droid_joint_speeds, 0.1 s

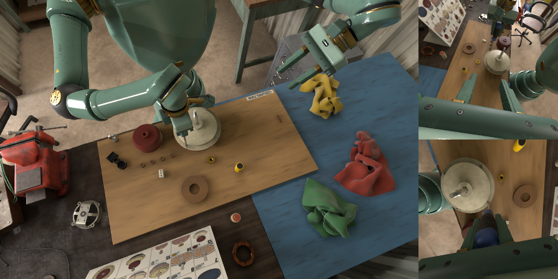R joints 82 18 -65 96 132 -144 -143, 484 -63 224, 0 1 -100, 100 3 0, 29. L joints 84 57 -51 92 155 -109 -16, 501 237 359, -1 -71 -70, -100 1 0, 45. Torso joints 294. Base. Camera 770 -78 801, -36 13 -93, 34 94 0

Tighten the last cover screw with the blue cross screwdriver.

[-0.05, 0.02, 0.01, 0.03, -0.04, 0.01, -0.01, 0.83, 0.00, 0.00, 0.00, 0.01, 0.00, 0.00, 0.01, 0.59, 0.000, 0.000, 0.000, 0.00]
